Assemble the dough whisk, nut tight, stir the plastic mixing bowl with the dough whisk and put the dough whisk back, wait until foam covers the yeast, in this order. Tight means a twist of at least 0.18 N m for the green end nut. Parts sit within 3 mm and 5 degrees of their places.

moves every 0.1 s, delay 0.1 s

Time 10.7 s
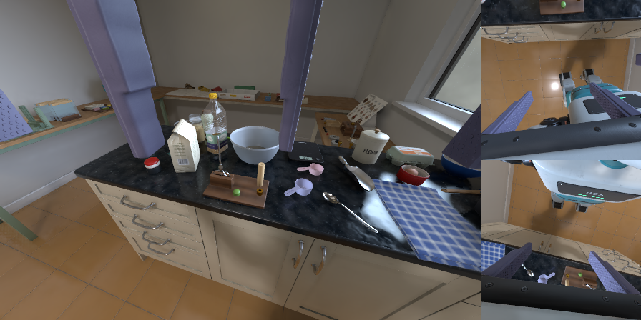C534 R529518275500600500402500518128e587473233 L467515274500600500598500482128e402484262 E510534

hold
B500500504
B500500514
B500500527
R499500500 L499500500 B500500541
B500500552
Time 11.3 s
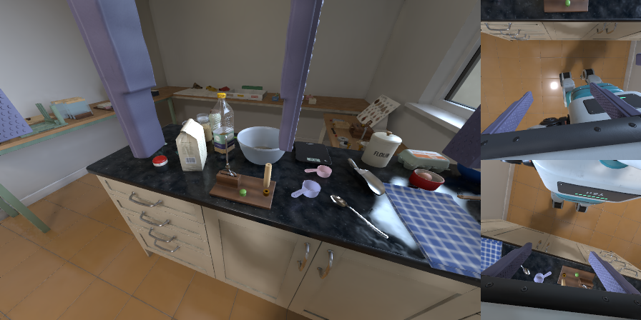C534 R529518275500600500402500518128e588473231 L467515274500600500598500482128e403484264 E510534

R499500500 B500500562
L499500500 B500500568
R499500500 B500500572
B500500574
L500500499 B500500573
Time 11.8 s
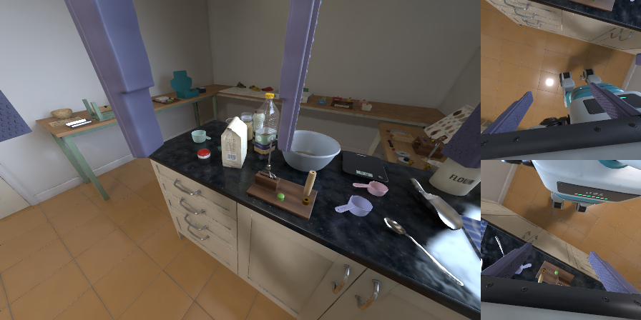C534 R529518275500600500402500518128e588473230 L467515274500600500598500483128e403484265 E510534

B500500569
B500500562
B500500553
R501500500 B500500541
B500500529
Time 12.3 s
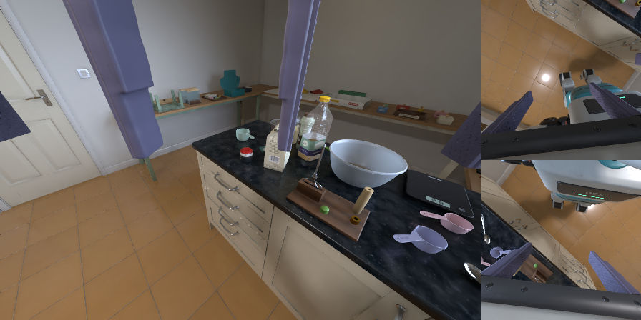C534 R529518275500600500402500518128e587473233 L467515274500600500598500482128e402484262 E510534

L501500501 B500500516
R501500500 B504500505
L501500500 B515500499
B530500499
B544500500
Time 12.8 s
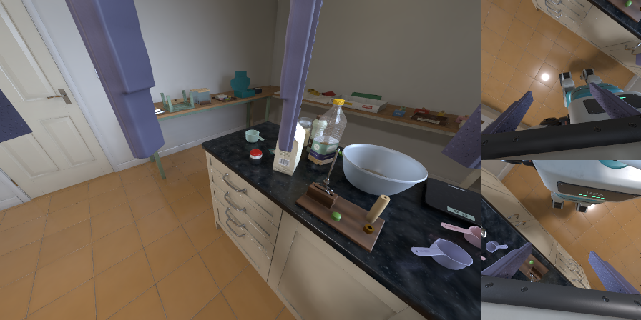C533 R529518275500600501402500518128e587473232 L467515274500600501598500482128e402484262 E510534

B553500500
B557500500
B555500500
R500500499 B547500500
B534500500
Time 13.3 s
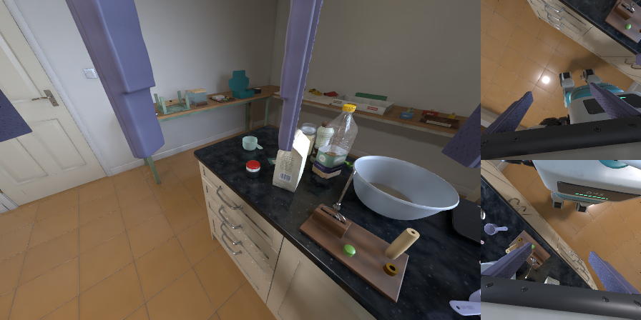C534 R529518275500600500402500518128e587473230 L467515274500600500598500482128e401484259 E510534

B519500500
hold
hold
hold
hold
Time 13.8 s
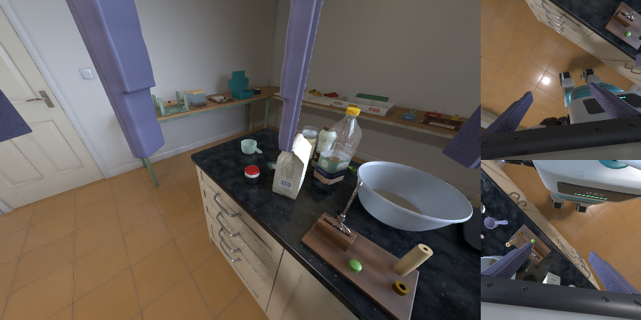C534 R529518275500600500402500518128e587473233 L467515274500600500598500482128e402484263 E510534

hold
hold
hold
E499500
E484503
E455509
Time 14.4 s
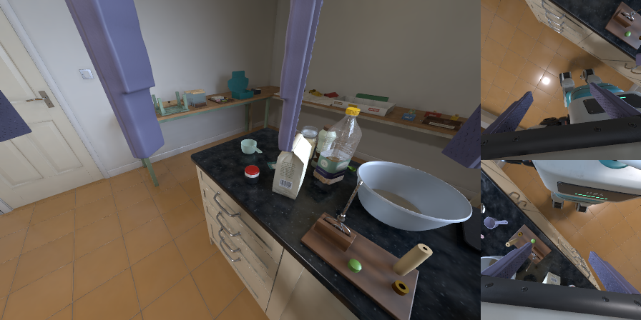C534 R529518275500600500401500517128e587473233 L467515274500600500599500483128e402484262 E510534

E421516
E393521
E380524
E385523
E407519
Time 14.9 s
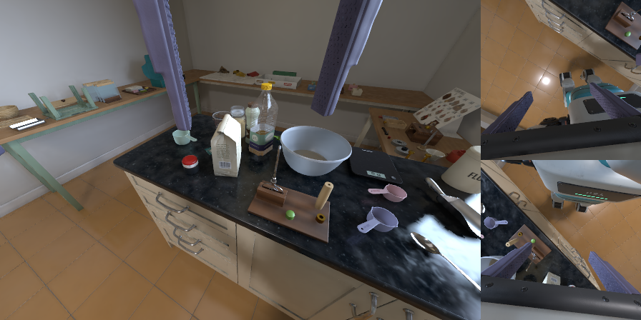C539 R502515282500600500404500470128e573470272 L447513253500600500596500530128e395481213 E483539

E442511
hold
hold
hold
hold
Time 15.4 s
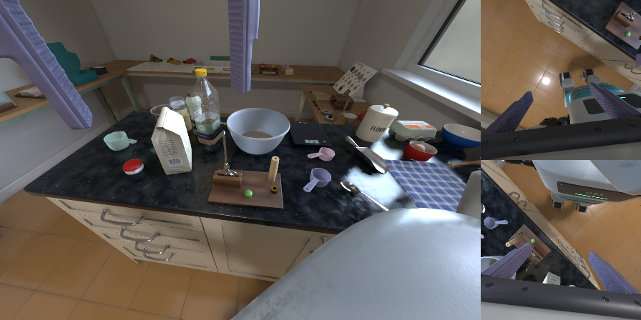C542 R486514281500600500416500446128e558469289 L441511238500600500584500554128e401480186 E468542

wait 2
R508513509500501500460
R517527518500502500460
R523536524500503500460e528514518
R525539526500503500460e530516517
R525540527500503500460e530519517
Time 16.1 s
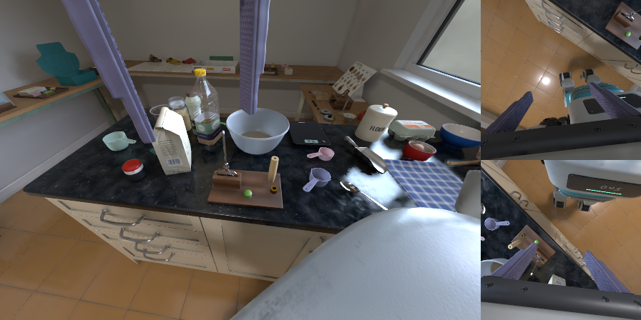C542 R492524287500600500414500449097e565473294 L441511238500600500584500554128e401480185 E468542

R525540527500503500474e529522516
R525540527500503500500e527523515
R525539527500503500500e526524513
R525540527e525530516
R525540527501503500500e525535518
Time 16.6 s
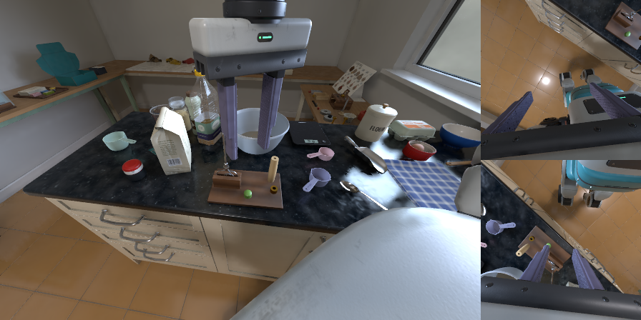C542 R506546302500600499411500454052e581485303 L441511238500600500584500554128e401480186 E468542

R525540527501503499500e524534514
R525540527500503499500e523531508
R525540527500503500500e524530503
R525540526501503500500e523530502
R524541525501503500500e520535503
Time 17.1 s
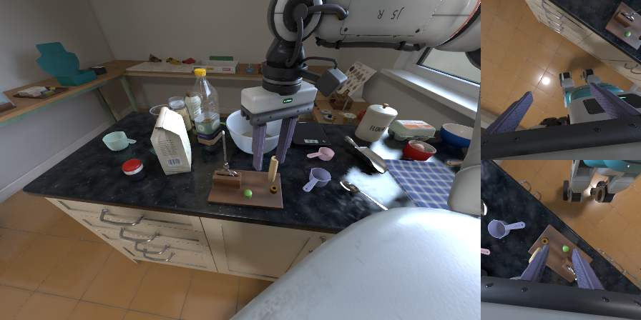C542 R520568317500600499409499458052e595503309 L441511238500600500584500554128e401480186 E468542

R521541522e517537503
R514538515500502499500e511530503
R506530507
R502517502
R501505500501500500500
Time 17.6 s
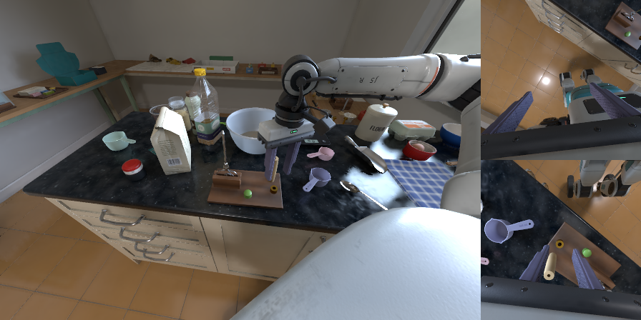C542 R529589326500600499408500462052e602519311 L441511238500600500584500554128e401480185 E468542

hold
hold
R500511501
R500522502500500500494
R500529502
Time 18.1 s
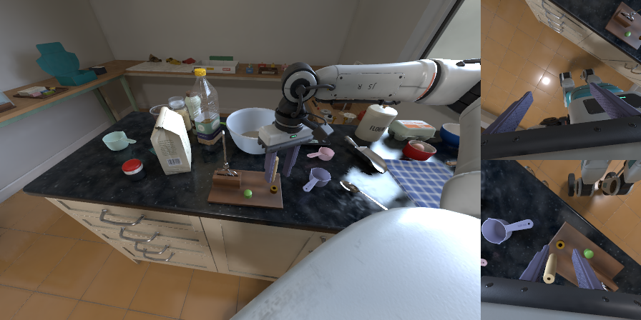C542 R529592327500600500408500462052e602520311 L441511238500600500584500554128e401480186 E468542

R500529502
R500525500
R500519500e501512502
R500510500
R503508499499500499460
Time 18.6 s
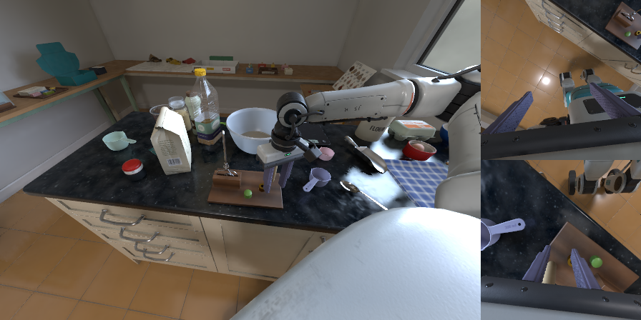C542 R528604328500600500408500462046e601525313 L441511238500600500584500554128e401480186 E468542

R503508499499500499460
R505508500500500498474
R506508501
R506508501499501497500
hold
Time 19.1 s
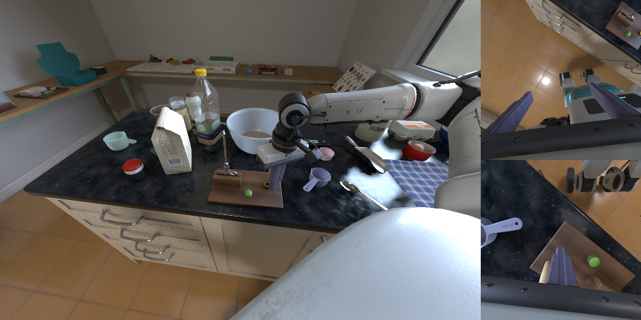C542 R528604328497600501408498461000e603526313 L441511238500600500584500554128e401480186 E468542

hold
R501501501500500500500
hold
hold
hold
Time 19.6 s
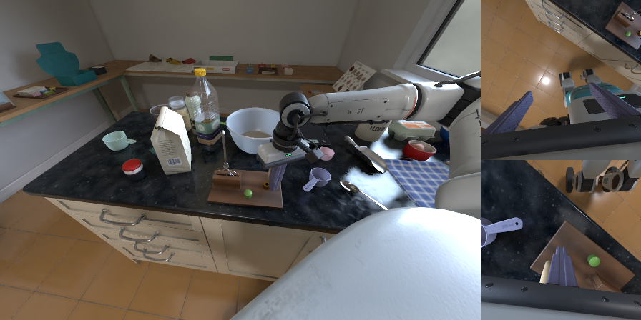C542 R527604327496600501408497461000e603526312 L441511238500600500584500554128e401480186 E468542

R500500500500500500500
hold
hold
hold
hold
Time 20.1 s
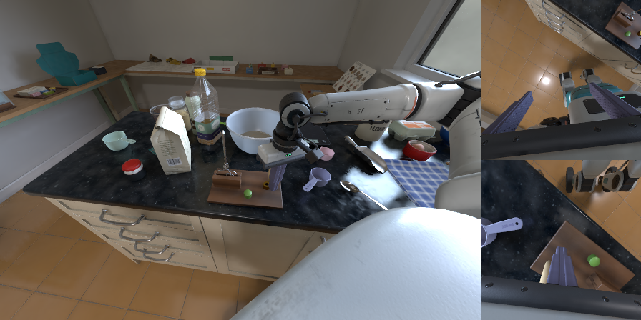C542 R528604327496600501408497461000e603526312 L441511238500600500584500554128e401480186 E468542

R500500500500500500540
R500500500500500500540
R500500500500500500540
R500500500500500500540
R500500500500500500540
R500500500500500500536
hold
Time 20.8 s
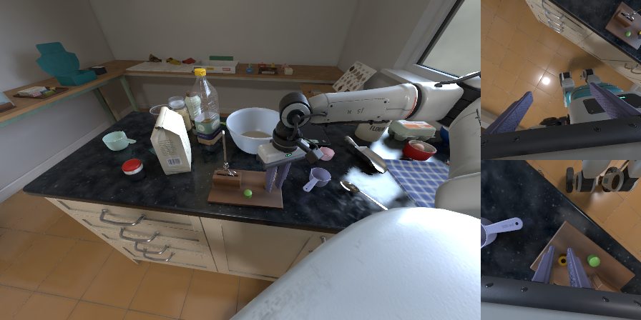C542 R528604327497600501408497461049e603526312 L441511238500600500584500554128e401480186 E468542

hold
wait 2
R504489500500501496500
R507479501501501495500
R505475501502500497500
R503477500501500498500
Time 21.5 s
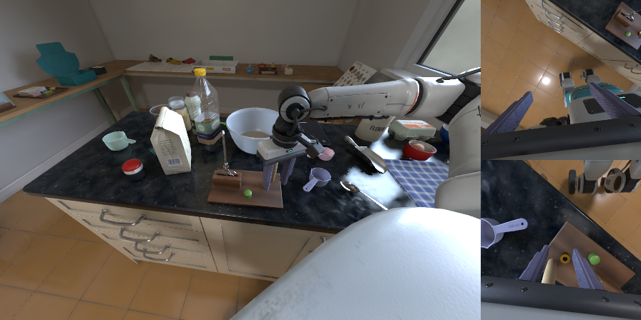C542 R529600327501600501408501462053e602525312 L441511238500600500584500554128e401480186 E468542

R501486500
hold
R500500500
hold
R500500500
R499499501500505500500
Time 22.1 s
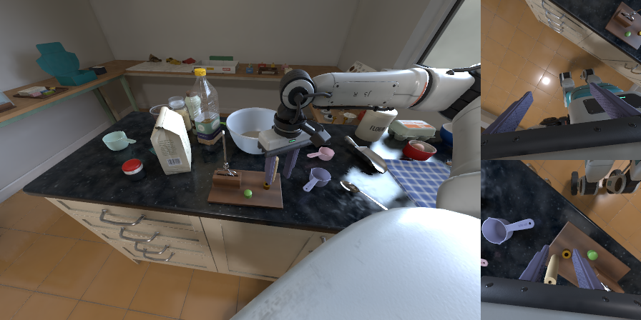C542 R530593327502600502408503462053e602523312 L441511238500600500584500554128e401480186 E468542

R498497502500511501500
R497495502500515501500
R496494502500517500500
R495494502500518500500
R495494503499518501500e496493501
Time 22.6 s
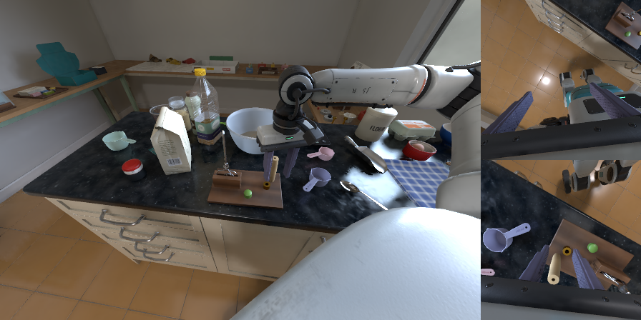C542 R529591328502600502402502482053e601522313 L441511238500600500584500554128e401480186 E468542

R496494503499518501500
R496494503500518501500
R496495502500517501500
R496496502500517501500
R496497502500518500500
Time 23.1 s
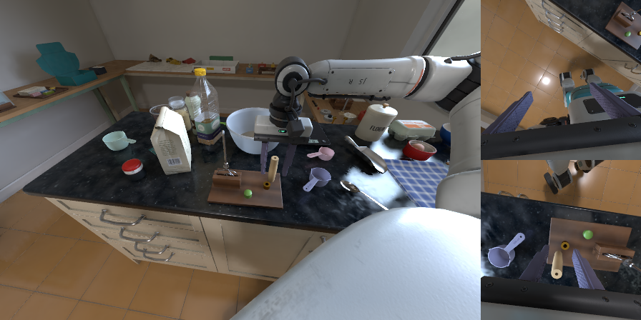C542 R526588330501600500401501516053e599520313 L441511238500600500584500554128e401480186 E468542

R496498502500518500500
R496500503500517501500
R496503503500516501500
R497509502500513501500
R499513501500508500500
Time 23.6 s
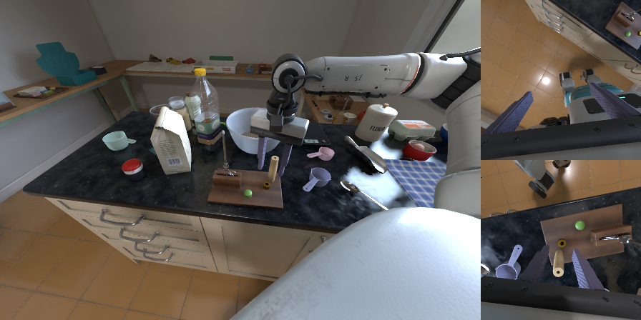C542 R524588331500600500412500547053e597519314 L441511238500600500584500554128e401480186 E468542

R500509500500504500500
Re500497499
R500500500
hold
R500503500500500500493
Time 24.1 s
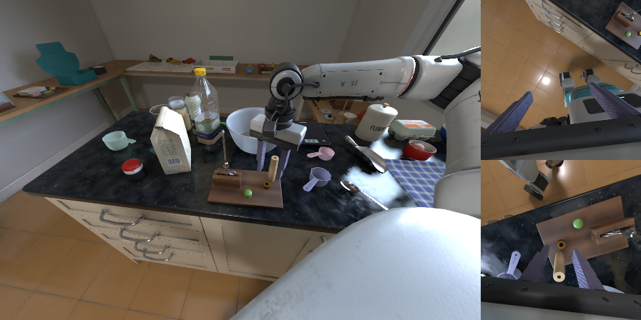C542 R524591331500600500416500554053e597519315 L441511238500600500584500554128e401480186 E468542

R500517500
R500531501
R500535501
R500530500
R500517500
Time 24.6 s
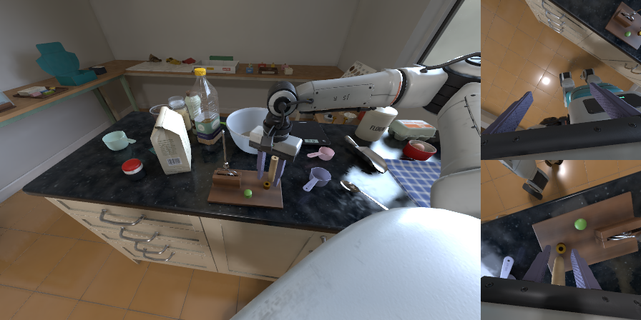C542 R524602331500600500416500554046e596522316 L441511238500600500584500554128e401480186 E468542

hold
hold
R500499500500500500460
R500500500500500500460
R500500500500500500460
hold
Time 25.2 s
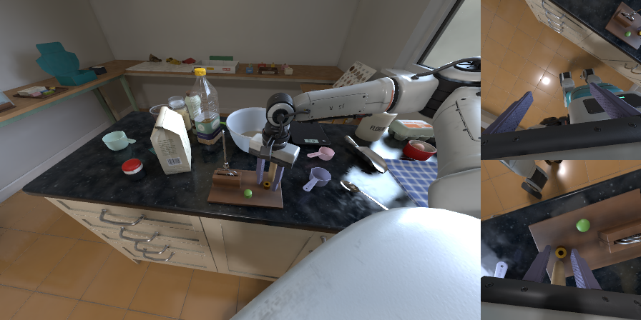C542 R524606331500600500416500554045e596523316 L441511238500600500584500554128e401480186 E468542

R500500500500500500465
hold
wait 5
R500482500
R499464500500501500500e502488496
R497453500500506500500e500483496
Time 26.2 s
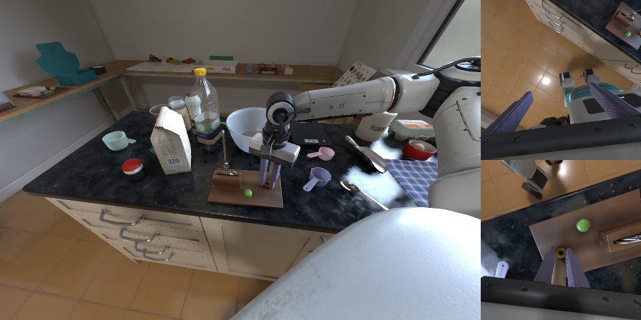C542 R524603331500600500416500554023e596523316 L441511238500600500584500554128e401480186 E468542

R493450500500512500500e495481498
R491448501500516500500e491480499
R490448501500518500500e488478499
R489448501500519500500e486477499
R489449501500519500500e485477499
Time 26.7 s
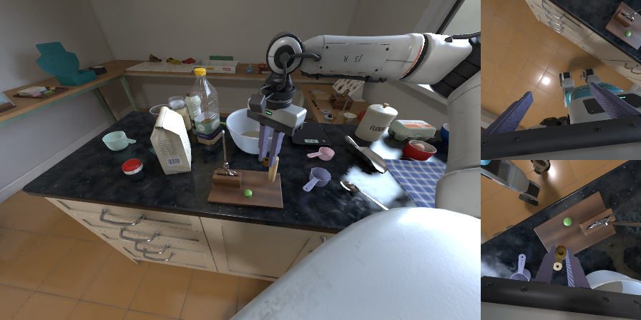C542 R520576332500600500430499571023e593512314 L441511238500600500584500554128e401480186 E468542

R488452501499519500500e483476498
R485456502500519500500e480475498
R482462502500518500500e478477498
R480468502500518500500
R477475502500519500500
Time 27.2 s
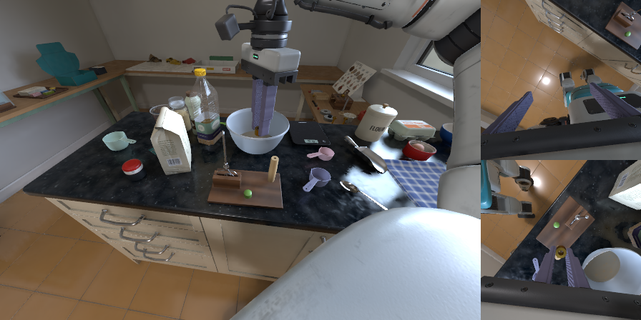C542 R512551332500600500460500592023e583500314 L441511238500600500584500554128e401480186 E468542

R474480503500519500500
R470486504501518500500
R469492503501518500500
R473497503500515500500
R479500503500511501500
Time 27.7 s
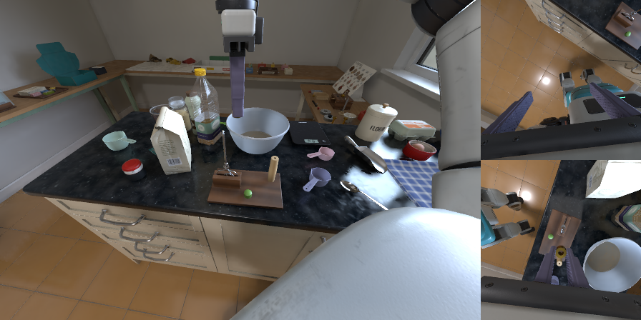C542 R498541334501600500494500600023e568491313 L441511238500600500584500554128e401480186 E468542

R489500502500506501500
R497500500
hold
hold
R498506498
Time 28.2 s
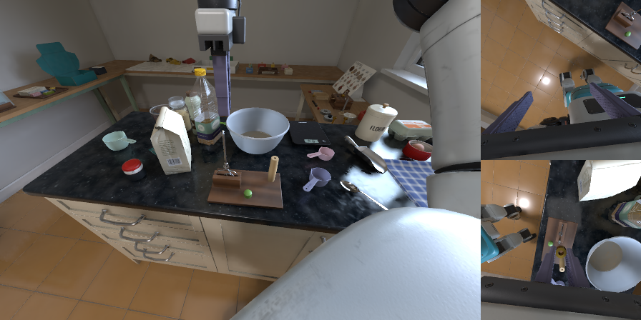C542 R492541334500600500505500600023e562490313 L441511238500600500584500554128e401480186 E468542

R496513497e500500500
R496516497
R498515497
R499513498
R500510500
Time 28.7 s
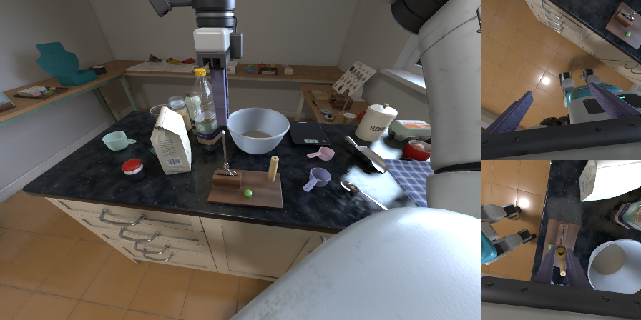C542 R491548333500600500504500600023e562491314 L441511238500600500584500554128e401480186 E468542

R500508500
R500507500
R500506500
R500506500
hold
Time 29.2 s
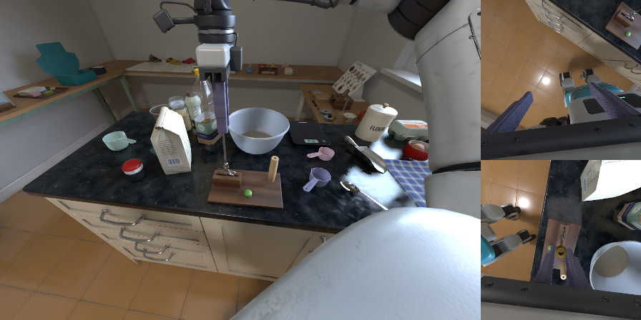C542 R491552333500600500504500600023e563493315 L441511238500600500584500554128e401480186 E468542

hold
hold
R500517501
R500534501
R500545502
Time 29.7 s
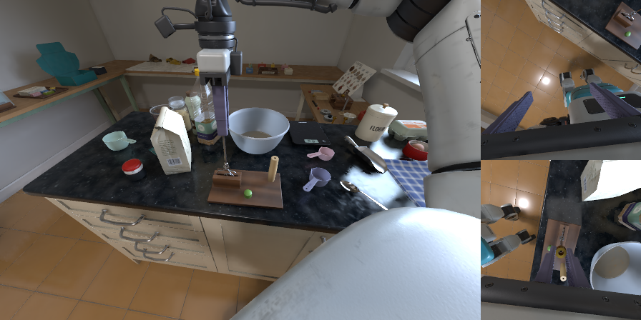C542 R490556333500600500504500600023e563494316 L441511238500600500584500554128e401480186 E468542

R500548502e502514508
R500544501
R500537501
R500527501
R500518500500500500529
